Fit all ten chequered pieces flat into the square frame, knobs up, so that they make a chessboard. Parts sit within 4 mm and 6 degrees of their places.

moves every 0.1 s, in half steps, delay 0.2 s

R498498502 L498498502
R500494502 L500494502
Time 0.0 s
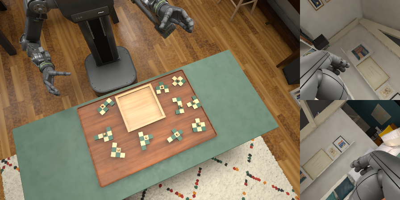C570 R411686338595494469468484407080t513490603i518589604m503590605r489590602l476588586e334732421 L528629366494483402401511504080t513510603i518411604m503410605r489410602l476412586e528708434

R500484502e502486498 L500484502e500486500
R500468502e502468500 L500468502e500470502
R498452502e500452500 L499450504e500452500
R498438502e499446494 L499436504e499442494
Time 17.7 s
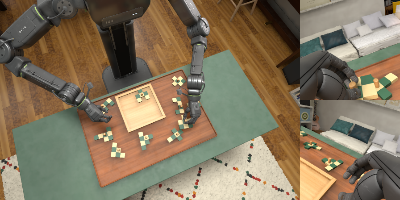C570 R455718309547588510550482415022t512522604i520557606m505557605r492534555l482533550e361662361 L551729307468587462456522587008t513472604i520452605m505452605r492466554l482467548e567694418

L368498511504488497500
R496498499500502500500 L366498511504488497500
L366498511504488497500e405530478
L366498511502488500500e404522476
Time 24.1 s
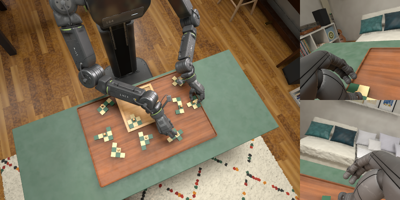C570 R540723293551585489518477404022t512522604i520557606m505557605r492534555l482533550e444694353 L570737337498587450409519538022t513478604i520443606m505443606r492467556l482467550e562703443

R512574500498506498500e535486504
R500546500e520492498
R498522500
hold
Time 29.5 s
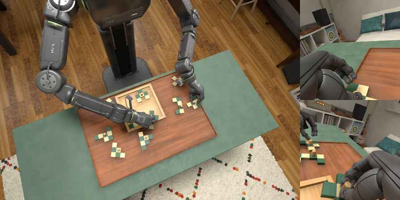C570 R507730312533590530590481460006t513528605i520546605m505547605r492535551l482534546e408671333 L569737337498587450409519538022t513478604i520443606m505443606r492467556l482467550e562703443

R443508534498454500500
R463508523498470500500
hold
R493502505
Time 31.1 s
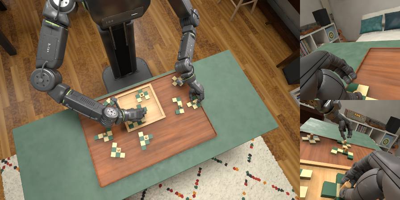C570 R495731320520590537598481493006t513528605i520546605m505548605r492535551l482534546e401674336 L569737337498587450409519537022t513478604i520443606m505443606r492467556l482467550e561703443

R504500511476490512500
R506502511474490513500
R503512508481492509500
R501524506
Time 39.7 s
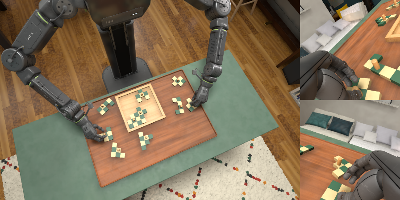C570 R448737291550587498530481407022t513522605i519557606m505557605r492534555l482533550e368673359 L568739336476596486513518598016t513476604i520448605m506447605r492466553l482467548e589670432

L494488503498444514500m500499500l500500501
L496488503496440513500
L501488504494440511500
L503488504492438512500
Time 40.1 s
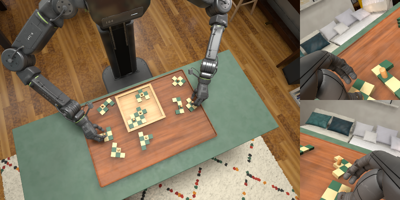C570 R448737291550587498530481407022t513522605i519557606m505557605r492534555l482533550e368673359 L567737336474594480486517598022t513478604i520444605m506443605r492466555l482467549e589671435

L503490504492438512500
L501496504492438510500
L499502504492438510500
L497506505491438508500
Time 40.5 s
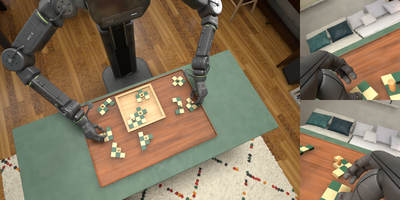C570 R448737291550587498530481407022t513522605i519557606m505557605r492534555l482533550e368673359 L567735336478591466448518583022t513478604i520443605m506443605r492466555l482467550e581685443

L497508507489440508500
L497512507489442506500e434562495
L497514505491448506500
L496510503492464503500
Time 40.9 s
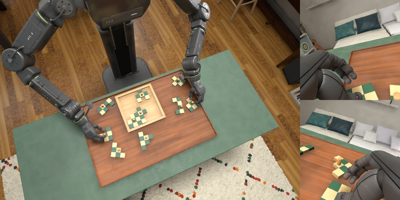C570 R448737291549587498530481407022t513522605i519557606m505557605r492534555l482533550e368673359 L567736336486589456424519562022t513478604i520443605m506443605r492466555l482467550e573694445

L498506500496480501500
hold
hold
hold
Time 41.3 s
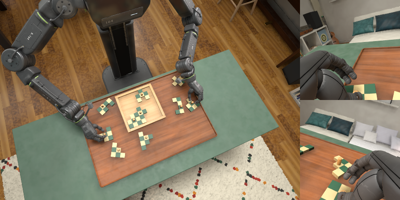C570 R448737291550587498530481407022t513522605i519557606m505557605r492534555l482533550e368673359 L567737336494587450413520545022t513478604i520443605m506443605r492466555l482467550e564701444

hold
L500514502t500495500i500505500m500505500
L502526502
L503534504t500495500i500505500m500506500
L500530502t500496500i500505500m500506500
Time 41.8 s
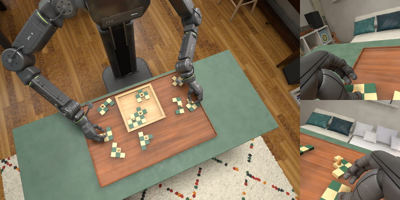C570 R448737291550587498530481407022t513522605i519557606m505557605r492534555l482533550e368673359 L567739336494587451413520545015t513475604i520447605m506446606r492466555l482467550e564701443

L501520504t500496500i500505500m500506500
L500512502t500496500i500505500m500506500
Lt500499499i499501499m500502499
R500498502 Lt500498499r500500499
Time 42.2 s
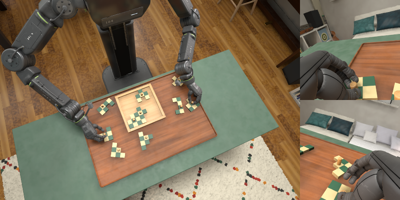C570 R448737291550587498530481407022t513522605i519557606m505557605r492534555l482533550e368673359 L568743336494587450413520545007t513472605i520452606m506452606r492466555l482467550e562702443

Ll501500499
Lr500500498
Li500501500
L500494502
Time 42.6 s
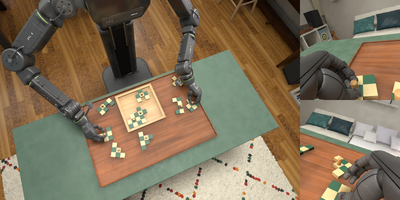C570 R448737291550587498530481407022t513522605i519557606m505557605r492534555l482533550e368673359 L568744336494587451413520545007t513471604i520451605m506452605r492466554l482467549e562702443

L500472502
L496446503500504500500
L481428497500522500500
L460424493502542500500e557456500
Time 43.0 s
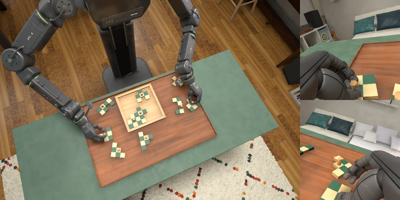C570 R448737291550587498530481407022t513522605i519557606m505557605r492534555l482533550e368673359 L568741336494587450413520545007t513472604i520451605m506452605r492466553l482467549e562702444

L435442489502556500500
L414466487502562500500
L400484483502566500500
L393494482502566500500
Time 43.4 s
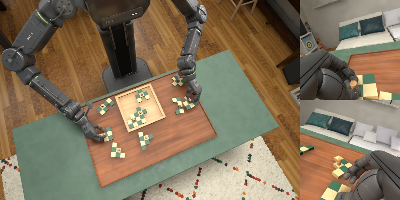C570 R448737291550587498530481407022t513522605i519557606m505557605r492534555l482533550e368673359 L560730335484587454426520564007t513472604i520451605m506452605r492466553l482467549e570697444

L391496481502566500500
L391498481502566500500
L391498481502566500500
L393498480502566500500e515468424
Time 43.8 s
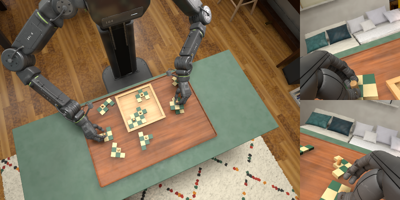C570 R448737291549587498530481407022t513522605i519557606m505557605r492534555l482533550e368673359 L539729331467588466459519589008t513472604i520451605m506452605r492466553l482467549e574692437

L391498479502566500500e511464415
L393498478500566500500e506460406
L391498479500566500500
L391498479500564498500
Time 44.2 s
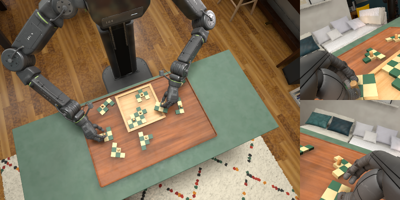C570 R448737291549587498530481407022t513522605i519557606m505557605r492534555l482533550e368673359 L523729328459589480491518598008t513472604i520451605m506452605r492466553l482467549e576689427

L391498479500564498500
L391498479500564498500
L391498479500566498500
L393500478500564498500
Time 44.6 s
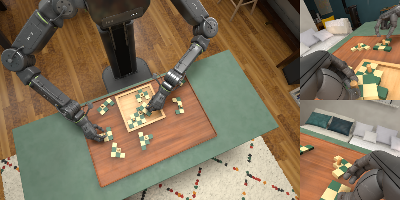C570 R448737291549587498530481407022t513522605i519557606m505557605r492534555l482533550e368673359 L504730325455589497528517594008t513472604i520451605m506452605r492466553l482467549e574682410

L405504482500556498500
L423508487500544498500
L450506495498528500500
hold
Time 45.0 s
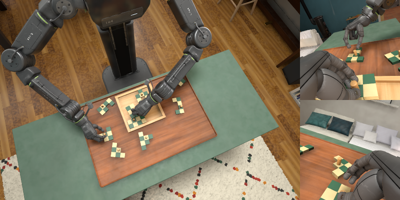C570 R448737291550587498530481407022t513522605i519557606m505557605r492534555l482533550e368673359 L485731321459590514562516577008t513472604i520451605m506452605r492466553l482467549e560680391

L494500501
hold
hold
hold
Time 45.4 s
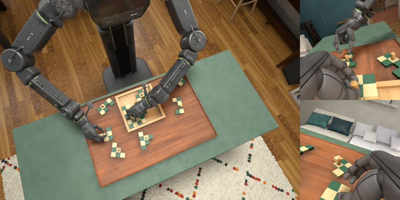C570 R448737291550587498530481407022t513522605i519557606m505557605r492534555l482533550e368673359 L482731321459590516567517573008t513472604i520451605m506452605r492466553l482467549e557681390

L501506504504504499500
L501512506508506501500
L503520506508506501500
L503524506
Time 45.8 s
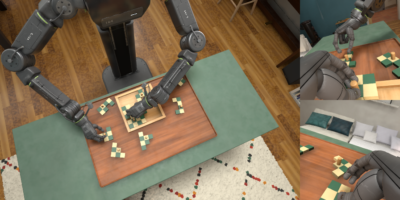C570 R448737291550587498530481407022t513522605i519557606m505557605r492534555l482533550e368673359 L482732321460590518567516572008t513472604i520451605m506452605r492466553l482467549e556681389

L501530504
L501528504
L501520504
hold
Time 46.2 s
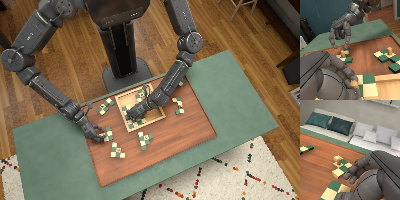C570 R448737291550587498530481407022t513522605i519557606m505557605r492534555l482533550e368673359 L482737321460589521569514571008t513472604i520451605m506452605r492466553l482467549e553683389

hold
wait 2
L502500502
L502506502
L502510502
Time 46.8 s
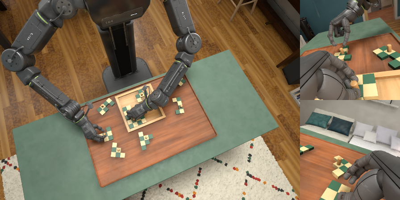C570 R448737291550587498530481407022t513522605i519557606m505557605r492534555l482533550e368673359 L482739321460589521569514571008t513472604i520451605m506452605r492466553l482467549e552684389

L500512502
L500510500
L500506500
L502502500
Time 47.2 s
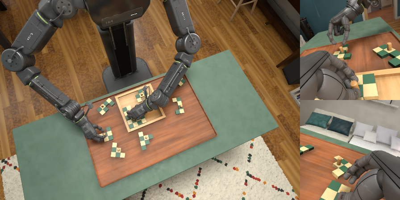C570 R448737291550587498530481407022t513522605i519557606m505557605r492534555l482533550e368673359 L482741321460589521569514571008t513472604i520451605m506452605r492466553l482467549e551685390

L502502500500498500500
hold
hold
L500500502
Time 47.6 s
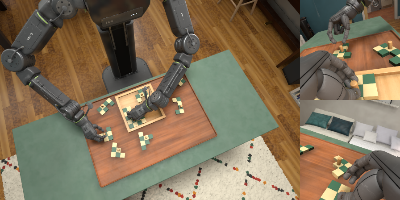C570 R448737291550587498530481407022t513522605i519557606m505557605r492534555l482533550e368673359 L482741321460589521569514571008t513472604i520451605m506452605r492466553l482467549e551685389

hold
hold
hold
R503512504t500506500i500494500m500495500 Lt500499500i500501500m499500500
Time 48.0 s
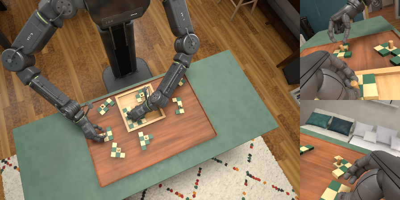C570 R448737291550587498530481407022t513522605i519557606m505557605r492534555l482533550e368673359 L482742320460589521568514572007t513472604i520451605m506452605r492466553l482467549e550685389

R503524506 L502496502t499500500i500501500m500500501
R503532506t500506500i500493500m500495500 Lt500501500i500499500m500499500
R503530504t500505500i500493500m500495500 L502492502t500502500i500498500m501498500
R501520504t500505500i500493500m500495500 L501472504500498500500t500502500i500497500m500497500
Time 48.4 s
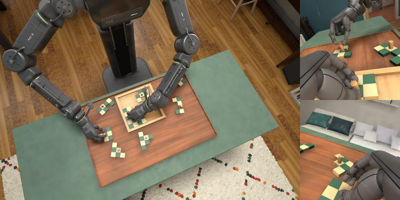C570 R448740291550587498530481407012t513527605i520552606m505553605r492534555l482533550e369674359 L482742320460589521568514572008t513473605i520451606m505452606r492466553l482467549e550685389

R501512504m500495500 L507456507500492500500t500503500i500497500m500497500
Rt500504498i500496498m500499499 L528458523500476498500t500505500i500495500m500493500r500500501l500500501
Rr500500499l500500499 L552474542500458500500t500503500e592472547
L567488555498446500500t500502500i500497500r500500502e601474567
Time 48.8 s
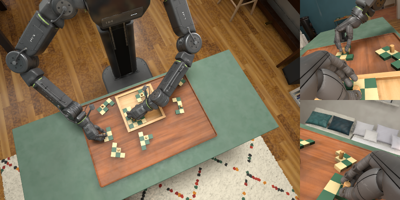C570 R448743291550587498530481407006t513529605i520548607m506549606r492534555l482533550e370677359 L483737321459589520566514574015t513475605i520447606m506449606r492466553l482467549e553684389

Rt499503499r500501498 L572494562498442502500e588492586
R500498502 L570494565499442504500
R500494502 L570496565501440504500
R500476502 L572496562500438502500
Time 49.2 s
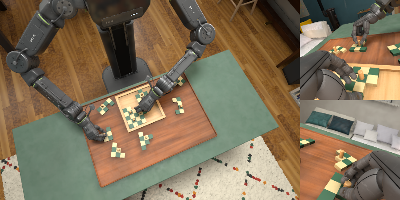C570 R448744291550587498530481407006t513530604i521547606m506550605r492534554l482533549e370677359 L494735329456590506541514590022t512478605i520444606m506443606r492466555l482467550e569680400

R503452504 L574498560498438502500
R515428516500500502500 L575500558498438500500
R532420531501498504500 L578502559498438500500
R558436553499496504500 L578502559500438500500
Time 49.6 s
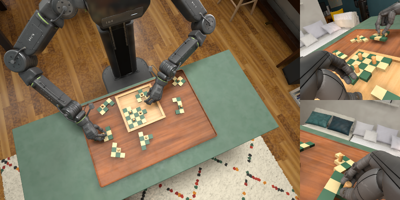C570 R449739291549587498530481407005t513530604i520545605m506550605r492534553l482533549e369675359 L506734339455589490507515599022t512478605i520443606m506443606r492466555l482467550e574688422

R577460570499494504500 L578502559500438500500
R590482582499494504500e526546508 L576502560500436500500e482516595
R594492585501496504500e536554506 L576502560500436500500
R595496587501496504500 L574502560500436498500
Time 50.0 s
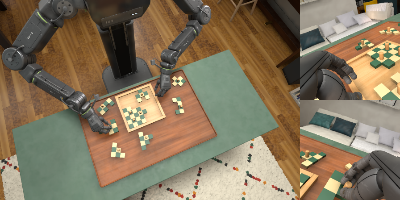C570 R458729300547588499533482407005t512530604i520545605m506550605r492534553l482533549e368675360 L519734348461588474472515595022t512478605i520443606m506443606r492466555l482467550e573693442

R595498587501496504500t501503499m500498499l500501499 L573502558500438498500
R595498587501494504500 L571504559500438498500
R594498585501494506500 L571504559500438500500
R592500585499494506500 L572506560500436500500
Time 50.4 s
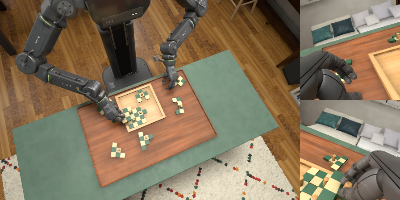C570 R474729315544590501535483408005t513530604i520545605m506550605r492534553l482533548e374685362 L531734358473588462440516578022t512478605i520443606m506443606r492466555l482467550e570695456

R587502580 L571508559500438500500e473504545
R573506568501496504500 L562516552502444498500
R556510551 L550522542502454498500e464514529
R532510531500498502500 L531520527502470498500e467514520
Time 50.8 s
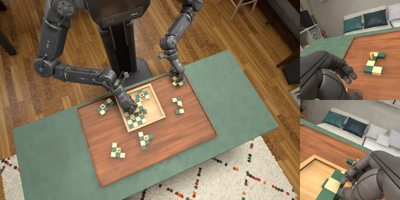C570 R491730330541591502539484409005t513529604i520545605m506550605r492535553l482534548e389698365 L545735368489588453414516549022t512478605i520443606m506443606r492466555l482467550e565695467

hold
hold
hold
L500500502500498500500
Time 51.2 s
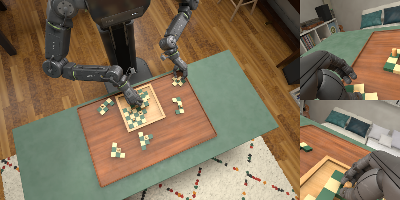C570 R495731334540592502540485409005t513529604i520545605m506550605r492535553l482534548e393701367 L549737371496588453409516538022t512478605i520443606m506443606r492466555l482467550e561697470

hold
hold
R502504502501500506500 L498500502
R505510503500502510500
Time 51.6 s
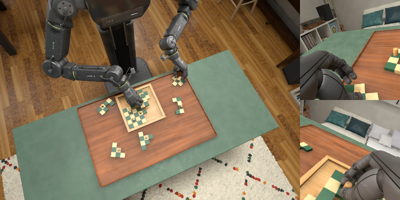C570 R495731334540591502540485409005t513529604i520545605m506550605r492535553l482534548e393701367 L549737371496588453409516537022t512478605i520443606m506443606r492466555l482467550e561697470

R507520503500502510500
R502526502
R500530502e504502499
R498528502e500502500
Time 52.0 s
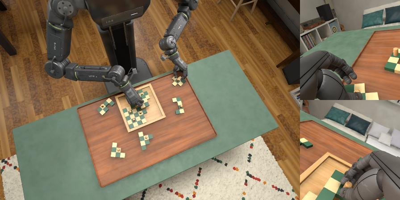C570 R496734334536593502540487409005t513529604i520545605m506550605r492535553l482534548e396702367 L549737371496588453409516537022t512478605i520443606m506443606r492466555l482467550e560697470

R498520502
hold
hold
hold
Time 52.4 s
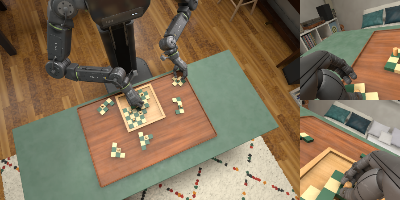C570 R496738334535594502540487409005t513529604i520545605m506550605r492535553l482534548e396702367 L549737371496588453409516537022t512478605i520443606m506443606r492466555l482467550e560697470

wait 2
R498498500
R498502500
R498506500
R498510500
R498512500502500500500
R498512502
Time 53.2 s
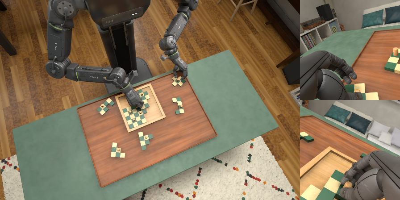C570 R496739334535593502540487409005t513529604i520545605m506550605r492535553l482534548e396703367 L549737371496588453409516537022t512478605i520443606m506443606r492466555l482467550e560697470

R498510502
R498506502500498500500
hold
hold
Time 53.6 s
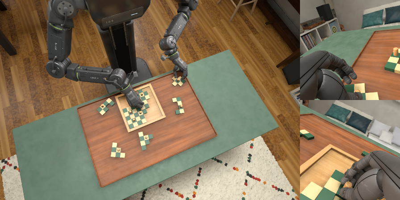C570 R496741334536593503540488409005t513529604i520545605m506550605r492535553l482534548e396703367 L549737371496588453409516537022t512478605i520443606m506443606r492466555l482467550e560697470

R498500500
hold
hold
Rt500501500i500499500m500499500 L498512500t500494500i500506500m499506500
R498496500t499500500i500499500m500500501 L498526498
